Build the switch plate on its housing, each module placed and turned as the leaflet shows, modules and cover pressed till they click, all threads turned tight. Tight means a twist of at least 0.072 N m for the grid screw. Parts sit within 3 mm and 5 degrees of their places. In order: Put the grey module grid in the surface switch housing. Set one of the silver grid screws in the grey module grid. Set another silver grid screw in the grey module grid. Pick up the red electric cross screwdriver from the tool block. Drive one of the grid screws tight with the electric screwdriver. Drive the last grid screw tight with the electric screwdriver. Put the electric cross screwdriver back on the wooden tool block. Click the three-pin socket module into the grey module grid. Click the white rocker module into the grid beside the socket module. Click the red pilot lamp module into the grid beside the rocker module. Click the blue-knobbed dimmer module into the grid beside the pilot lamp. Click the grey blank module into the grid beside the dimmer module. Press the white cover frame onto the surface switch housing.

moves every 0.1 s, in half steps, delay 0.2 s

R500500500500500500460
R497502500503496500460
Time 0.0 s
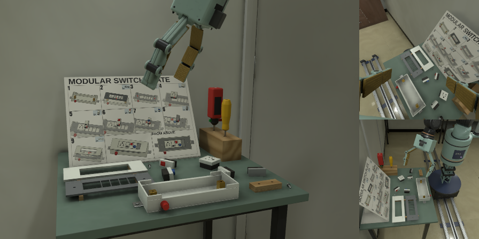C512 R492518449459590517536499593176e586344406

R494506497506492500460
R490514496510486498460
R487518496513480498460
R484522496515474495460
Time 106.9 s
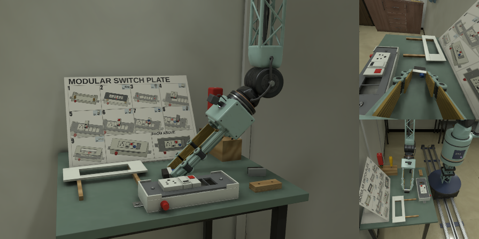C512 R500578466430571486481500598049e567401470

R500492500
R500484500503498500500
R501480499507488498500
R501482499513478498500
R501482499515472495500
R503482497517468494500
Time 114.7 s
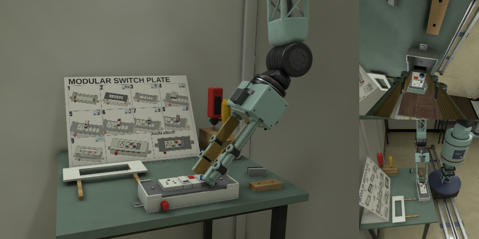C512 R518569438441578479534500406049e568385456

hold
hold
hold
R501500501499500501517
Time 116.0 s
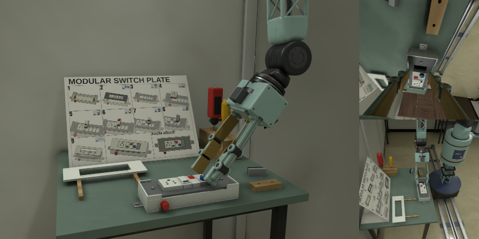C512 R518568438441578479533500406066e568384455

R517478511498530490500
R522486515498534487503
R526490516498536487500
R528494517499536486500
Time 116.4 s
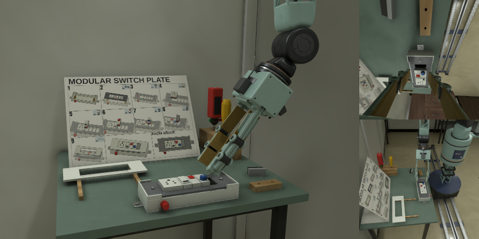C512 R522563440443581488517498401066e571377450

R528496517499536486500
R529496519499538486500
R531498520499538486500
R530498517499538486500
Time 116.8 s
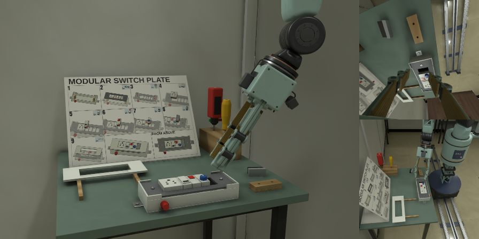C512 R527562443449586500491495401069e572372443

R529498519501538487500
R531500520501538487500
R531502520501538487500
R531502520501538490500
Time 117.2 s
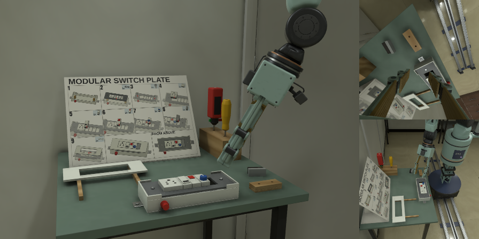C512 R534561447457590511464495407069e572368437

R530502517501538493500
R529502519501538493500
R529504519501538493500
R529504519501540493500
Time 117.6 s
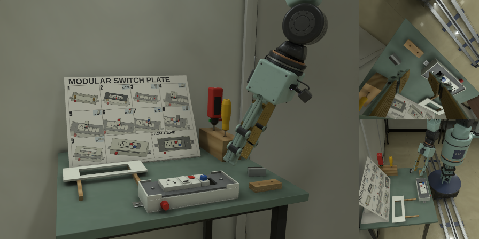C512 R541562451466592520440496420069e571366433

R528506520503540494500
R528506520501540496500
R529506519503540497500
R528508517503538497500
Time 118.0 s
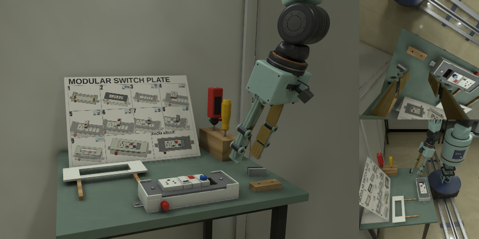C512 R547563455476593528420497440069e570366430

R526510516506538497500
R526512519506538497500
R526514516507538498500
R523516516508538500500
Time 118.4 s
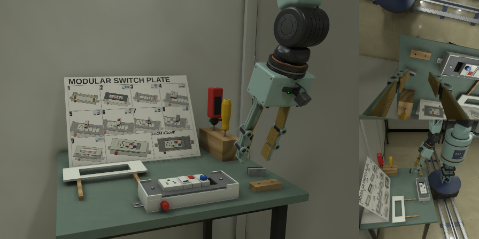C512 R552564459485593534406498465069e567367429

R516520512510532498500
R512520508508524497500
R506516505506514497500
R500510503
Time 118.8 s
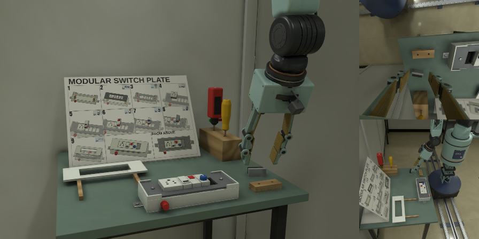C512 R557568462494591541401499488069e562372428

hold
hold
hold
R500514503
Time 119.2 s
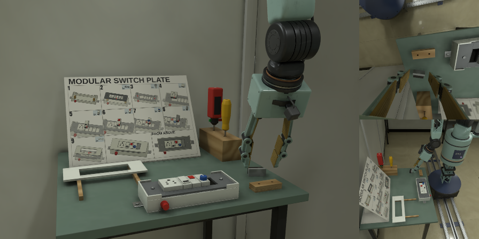C512 R557569462497590542400500493069e558375427

R500528506
R500536508
R499532507
R499526507
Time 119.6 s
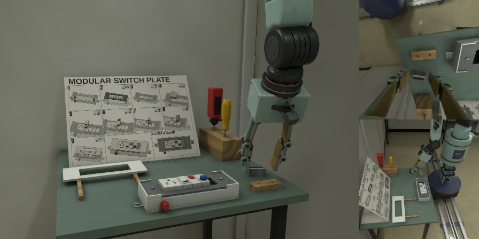C512 R557573463497591542400500493069e556378429

R499518504
R499508501
hold
R500500500
